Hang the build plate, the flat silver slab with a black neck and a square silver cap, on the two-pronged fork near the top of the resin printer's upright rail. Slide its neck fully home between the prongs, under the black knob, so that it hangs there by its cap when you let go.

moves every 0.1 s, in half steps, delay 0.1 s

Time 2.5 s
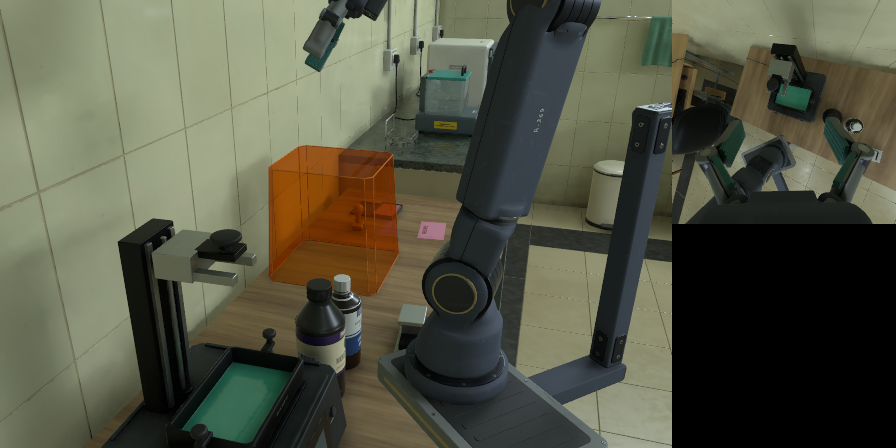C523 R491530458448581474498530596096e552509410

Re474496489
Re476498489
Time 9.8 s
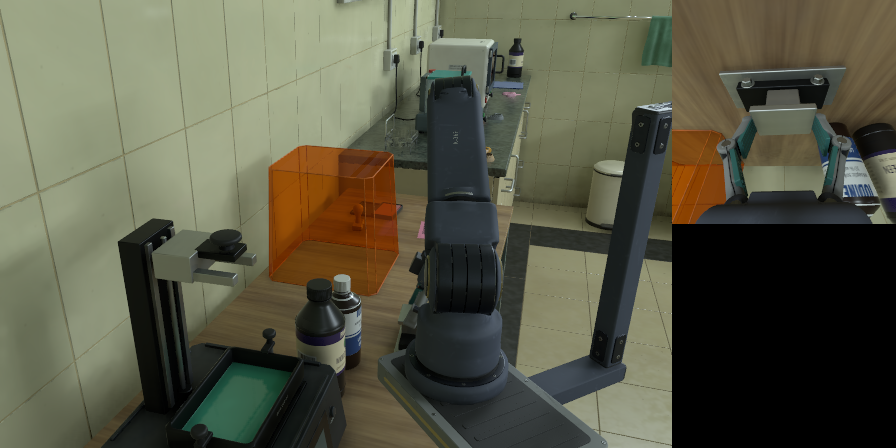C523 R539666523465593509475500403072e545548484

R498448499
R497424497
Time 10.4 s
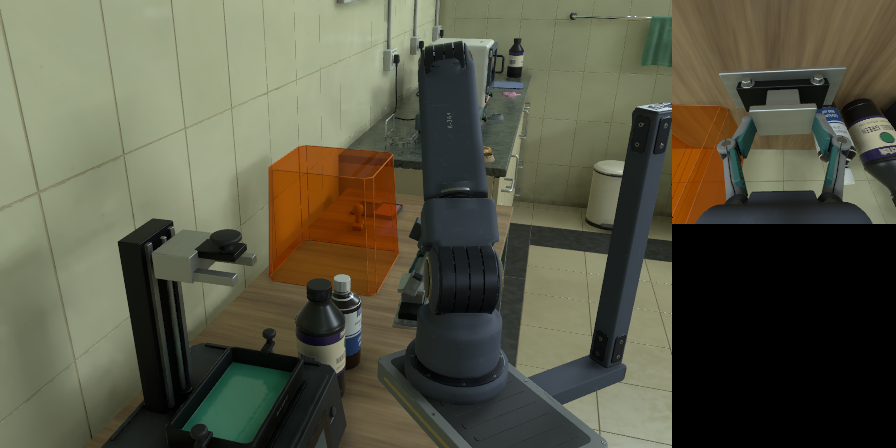C523 R538642522466594509475500403072e538530470

R482396474
R478400466500502500500
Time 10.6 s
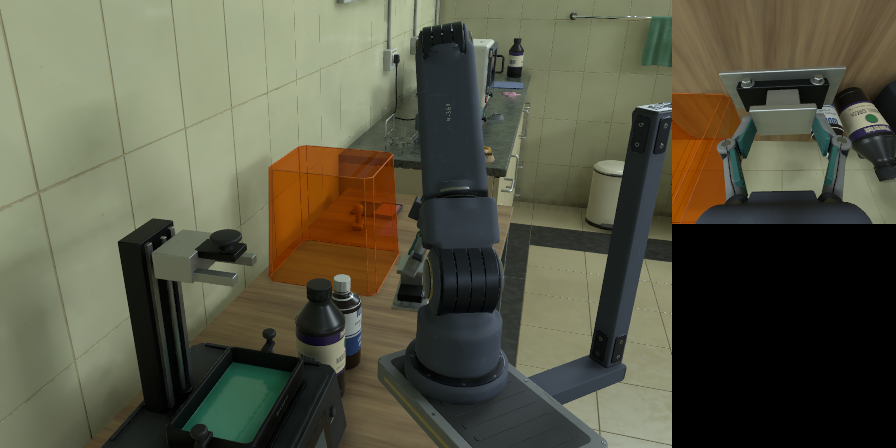C523 R536630519466594509475500403072e536523462

R475404459
R470412449
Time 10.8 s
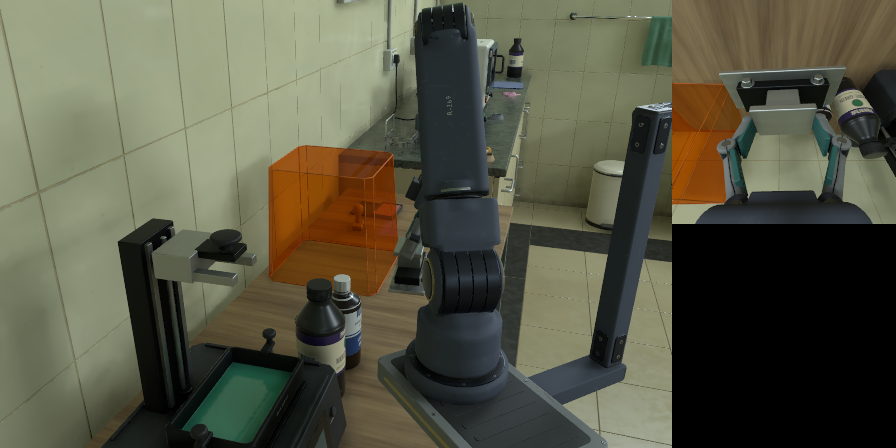C523 R534620515466594510474500404072e535517452

R463420439
R459428432
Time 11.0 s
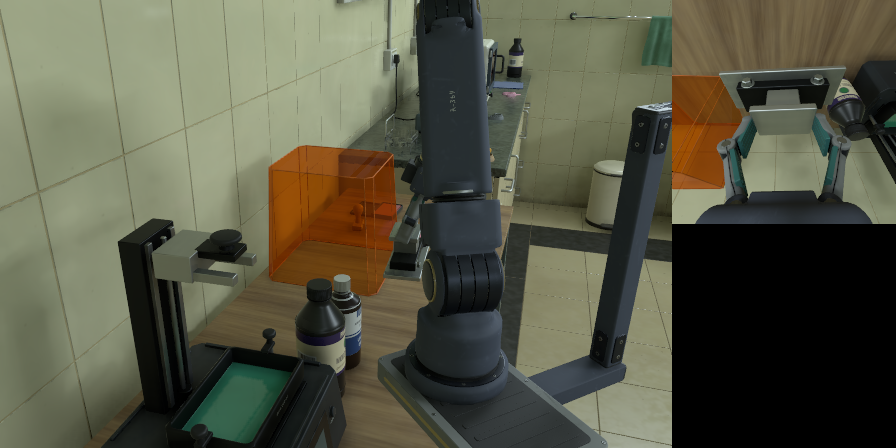C523 R530610509466594510473501404072e534513442

R455438424
R453448419499502502500
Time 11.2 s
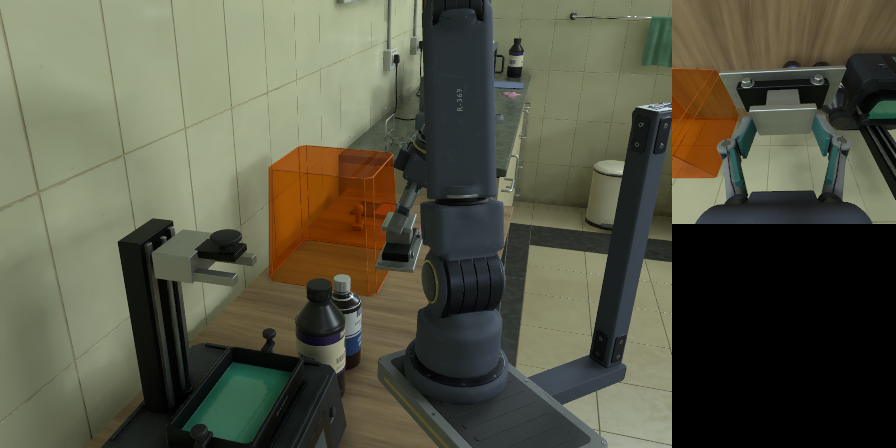C523 R526603501466594510473501404072e535509430

R450458416
R449466413
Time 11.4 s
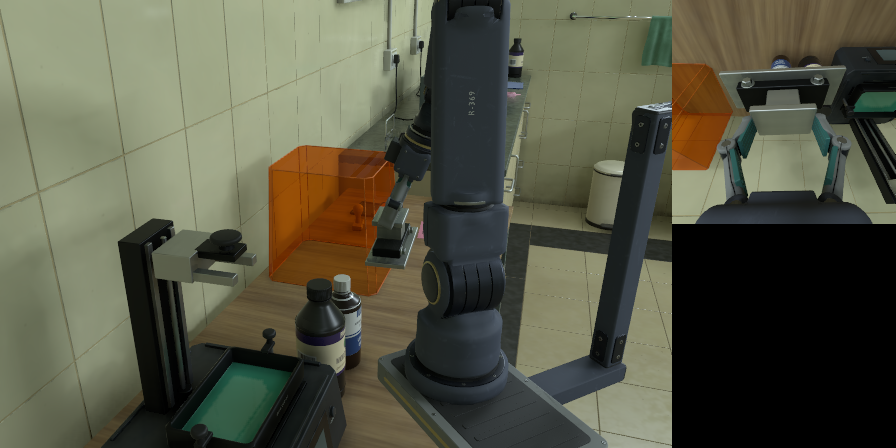C523 R520598492466594510472501404072e538508418

R448472409498500499500
R449480407
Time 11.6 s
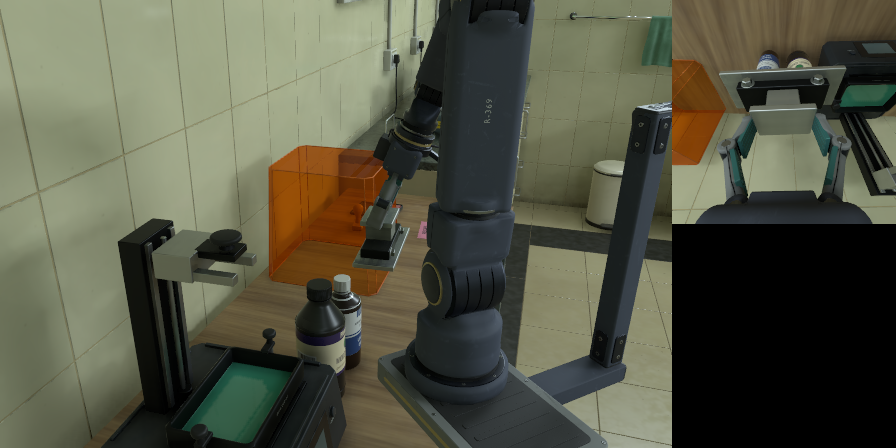C523 R515594482466594510472501404072e541508407

R447484406
R447488406499500502500
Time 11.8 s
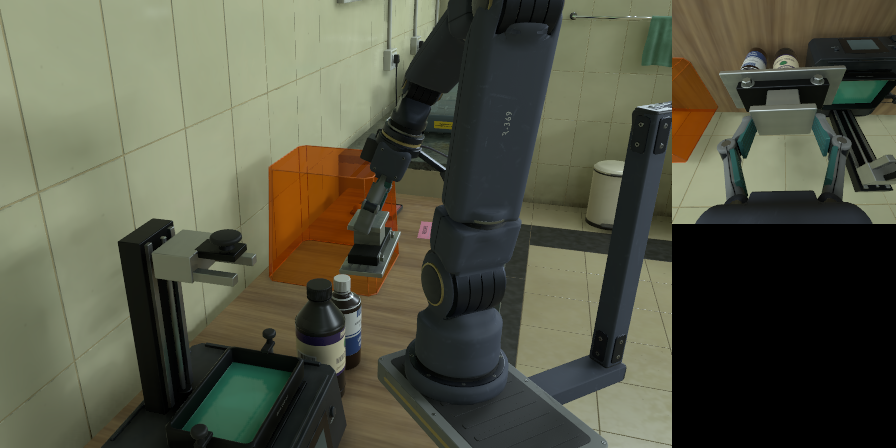C523 R509593471467594510472500404072e545510397

R449490407
R449494407
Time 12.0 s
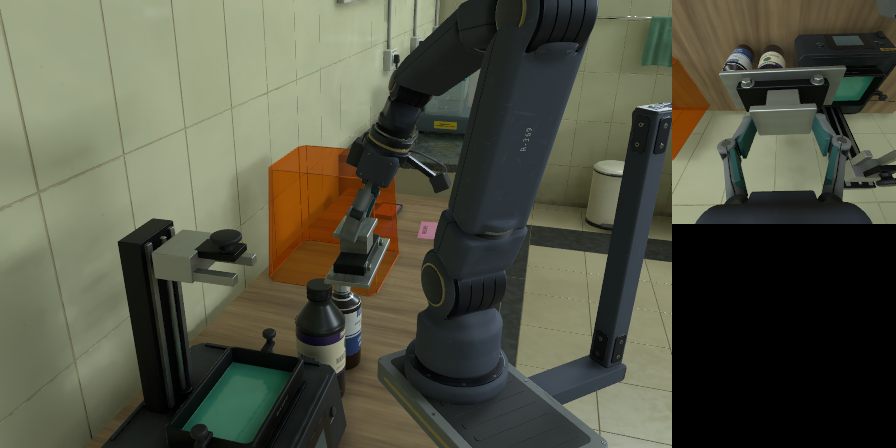C523 R504592461466594511472501404072e548513387

R448496404
R448496404497502501500
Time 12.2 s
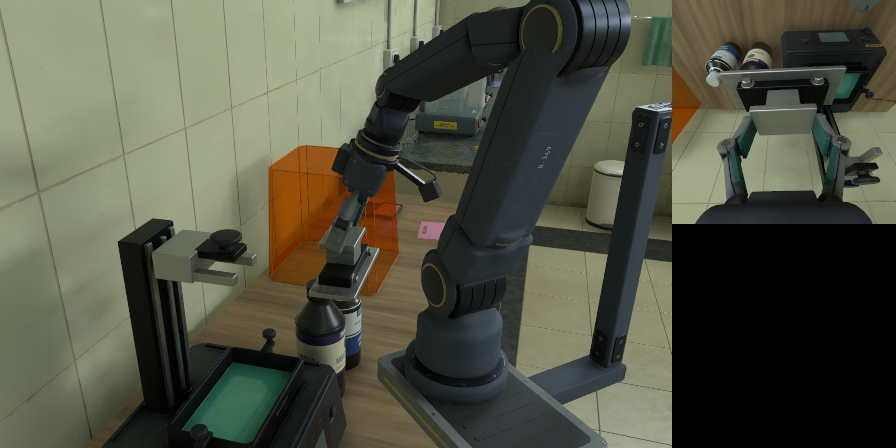C523 R498591451466594511471501404072e552517380

R451496406
R455498413
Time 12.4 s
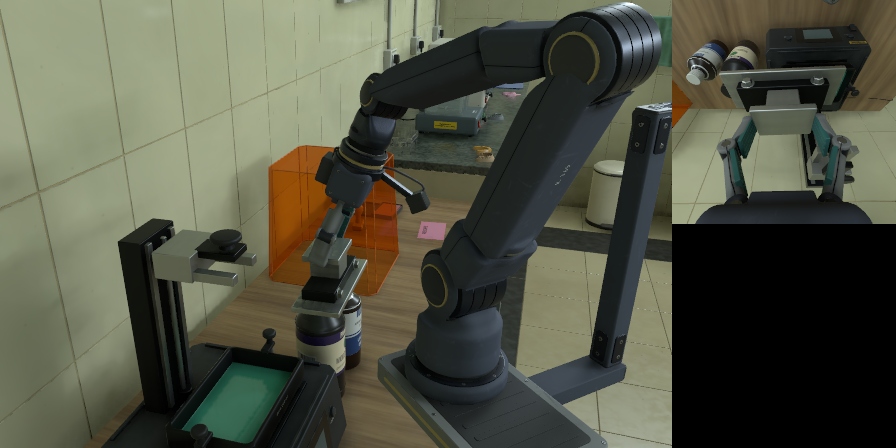C523 R493591440467594511470500405072e555521374

R462498424
R470496442
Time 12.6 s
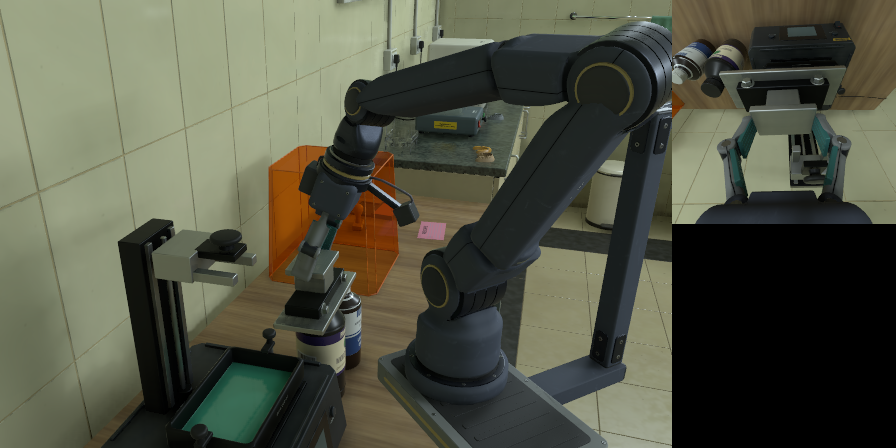C523 R488591431467594511470500405072e558524371

R478496462
R487498478500500500500
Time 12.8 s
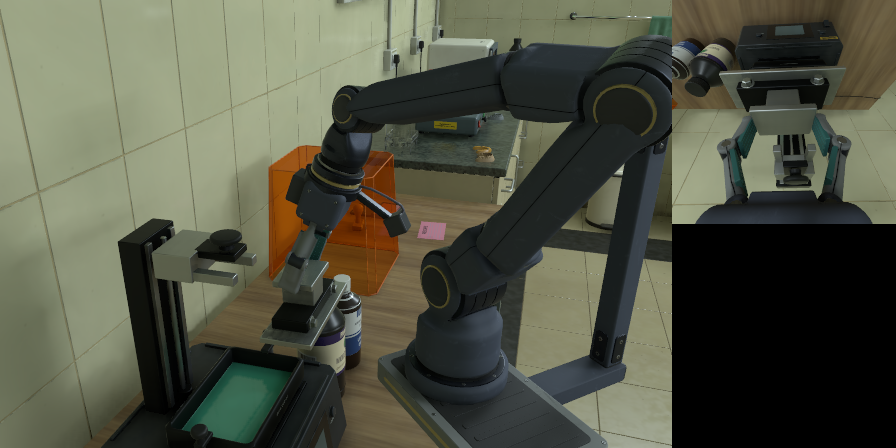C523 R485591425466594510470500405072e559525369

hold
R499496497
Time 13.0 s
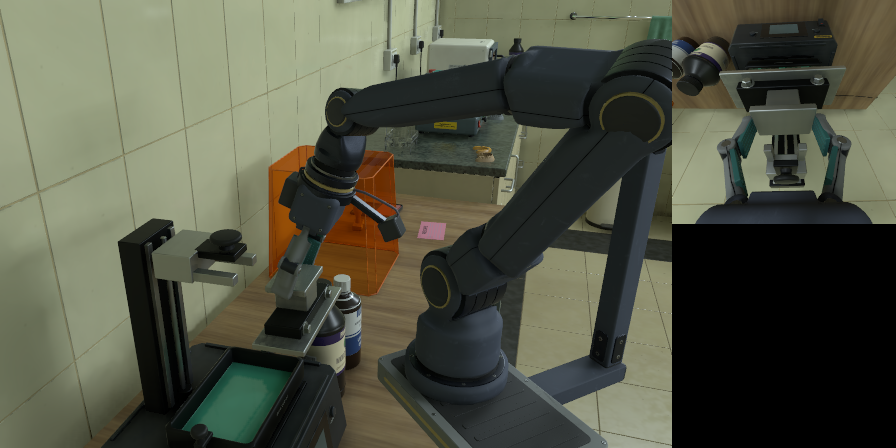C523 R485591424467594511470500405072e559525369

R498496499
hold
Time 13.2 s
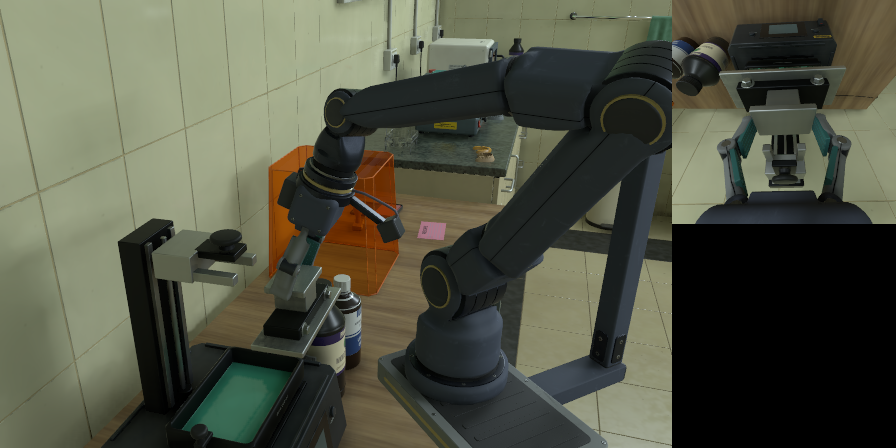C523 R484591423466594511470500405072e559525369

R497496501
R495492502
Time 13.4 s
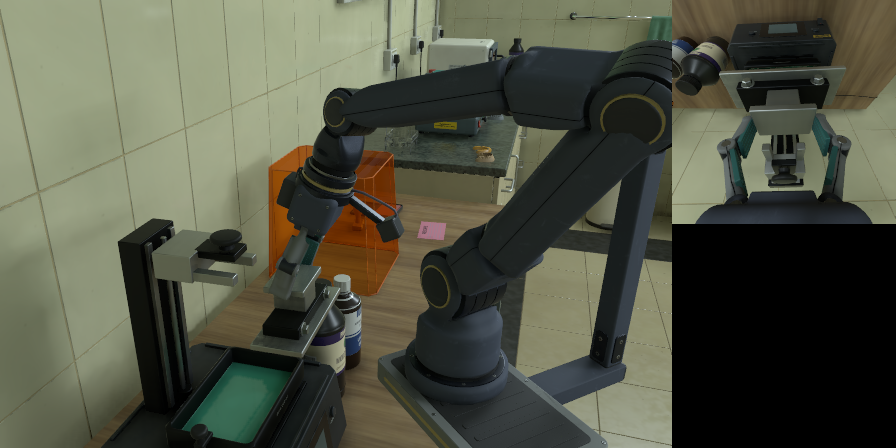C523 R484591423466594510470500405072e559525369

R490486505
R484482509
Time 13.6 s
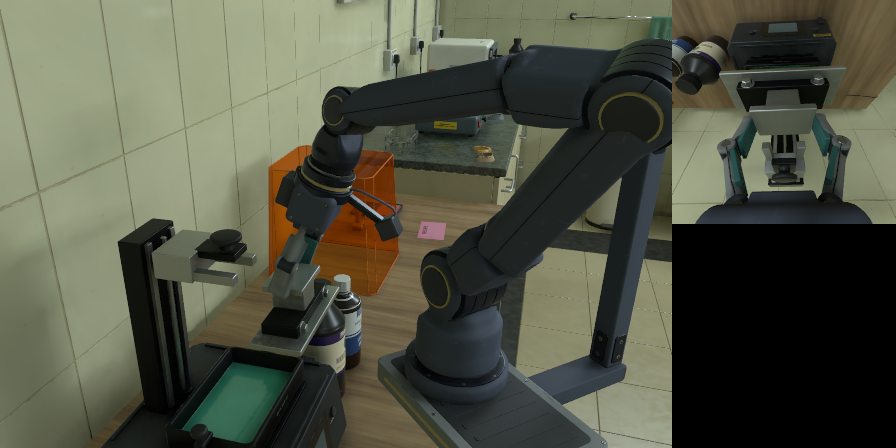C523 R483590424467594510470500405072e558524370

R479480510499500502500
R478482509
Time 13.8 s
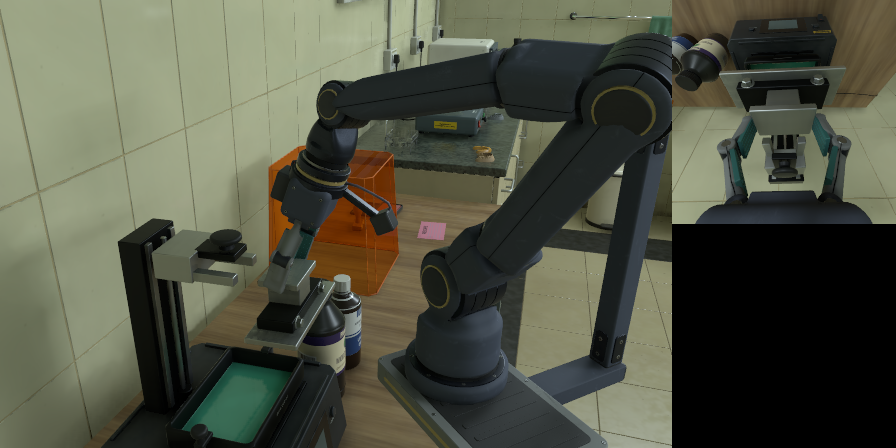C523 R481588425467594510470500405072e556523371

R478488509
R480494508
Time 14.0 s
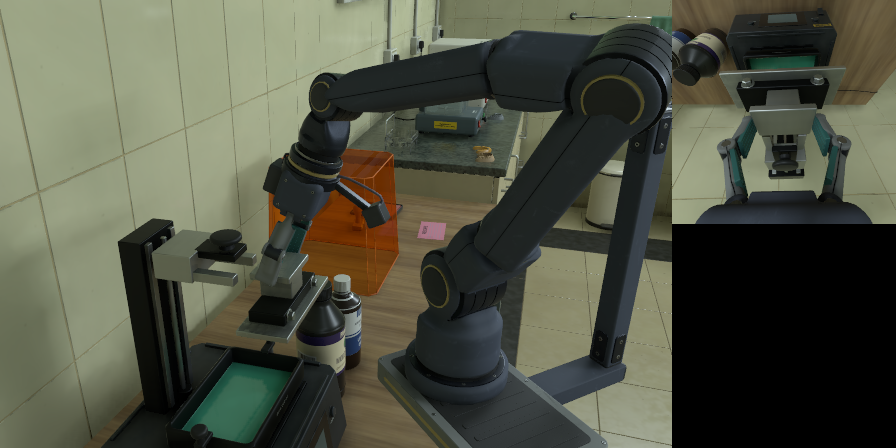C523 R479587426466593510470499405072e554521373

R483498506
R485498505
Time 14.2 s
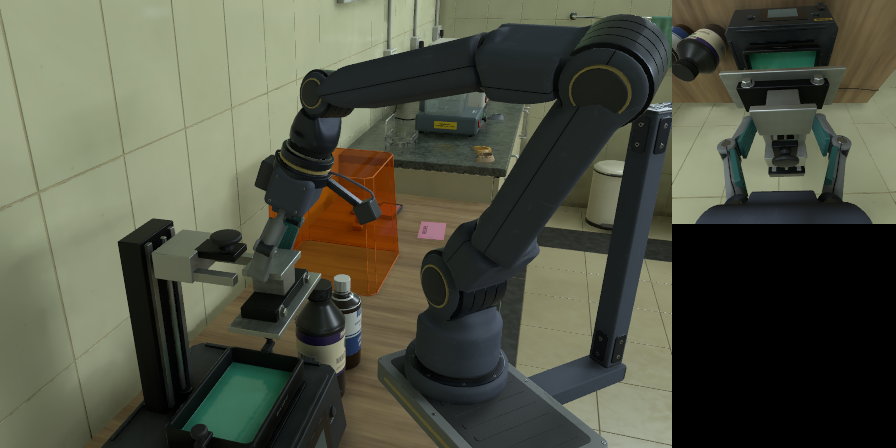C523 R477587427466594510470499405072e552520375

R488500504
R490502503500502500500
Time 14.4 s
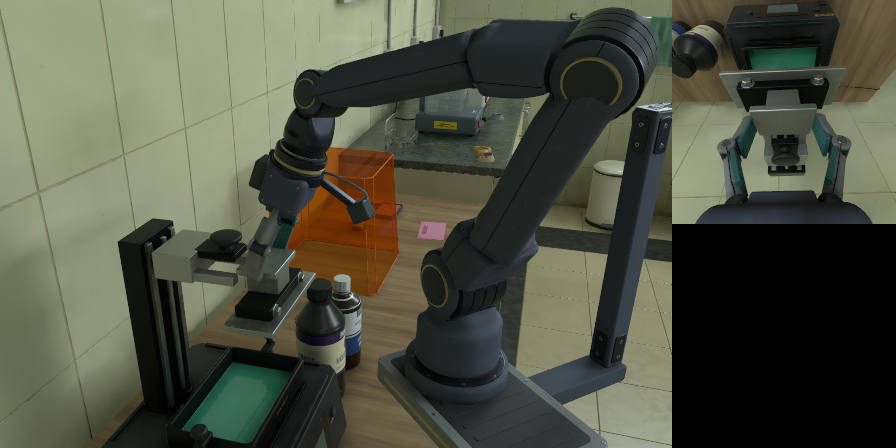C523 R475587427466593510470500404072e551519376

R492502504
R490502503
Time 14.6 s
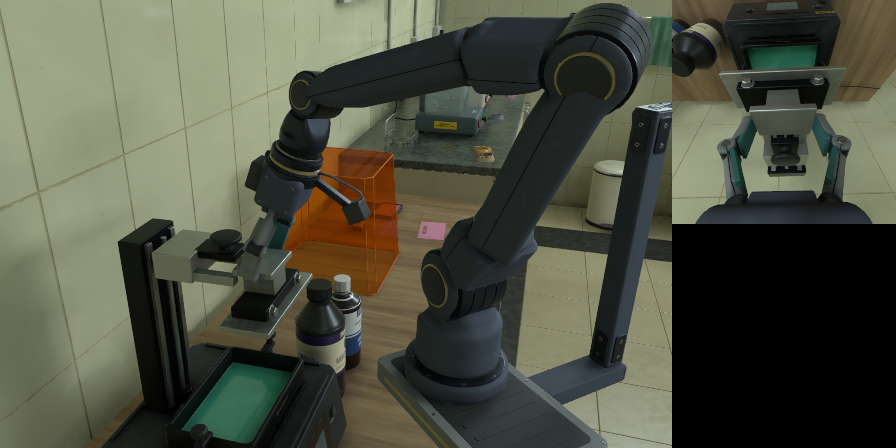C523 R474587427466593510469499405072e550518376

R493500502
R497498501
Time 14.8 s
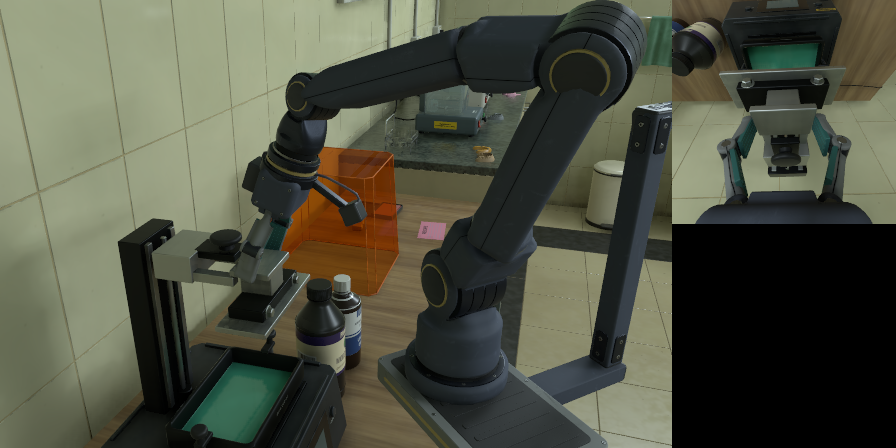C523 R473588428466593511469500405072e550518377

hold
hold
